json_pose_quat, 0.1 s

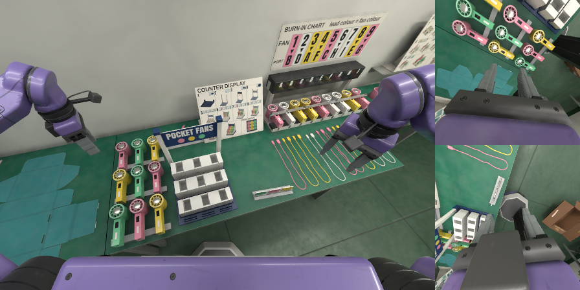R 358 -330 373, 0 0 -100, -71 -71 0, 64. L 428 400 335, -7 -2 -100, -81 -59 7, 46. Base. Head 0 54. Camera 123 0 761, 58 0 -81, 0 -100 0
{"right": {"position": [0.358, -0.330, 0.373], "rotation": [0.001, 0.924, -0.382, -0.001], "gripper": 0.064}, "left": {"position": [0.428, 0.400, 0.335], "rotation": [0.024, 0.890, -0.455, -0.027], "gripper": 0.046}, "base": [0.000, 0.000, 0.000], "head": [0.000, 0.949]}

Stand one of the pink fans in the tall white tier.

{"right": {"rotation": [0.001, 0.924, -0.382, -0.002]}, "left": {"position": [0.466, 0.422, 0.280], "rotation": [0.025, 0.955, -0.293, -0.038]}, "base": [0.000, 0.000, 0.001]}
